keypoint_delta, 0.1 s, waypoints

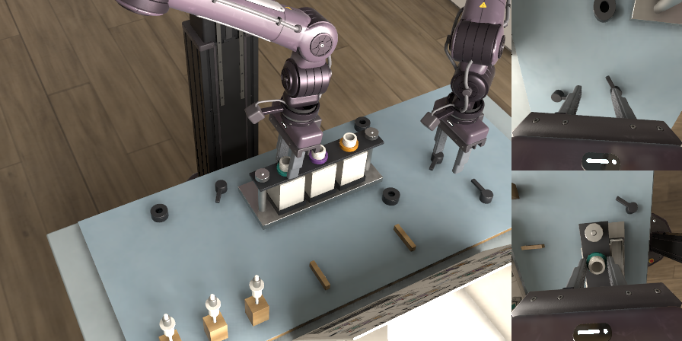R 54 949 867, -12 99 -6, -44 0 90, 35. L 386 1008 938, -1 100 0, -45 0 89, 52. Base. Camera 1933, 0 74 67, 100 1 0

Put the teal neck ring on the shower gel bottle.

R500500500506500487493500512 L500500500501500500500500500 B500500500
